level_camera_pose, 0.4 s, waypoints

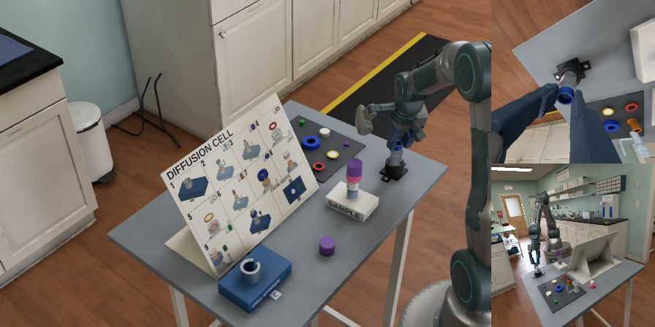R 353 1038 1300, -5 95 31, -99 0 -15, 26. Base. Camera 1146, -3 64 77, 100 5 0
R588759575495595531401500485026 B500500500

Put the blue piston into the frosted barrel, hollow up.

R588760575495595531401500485042
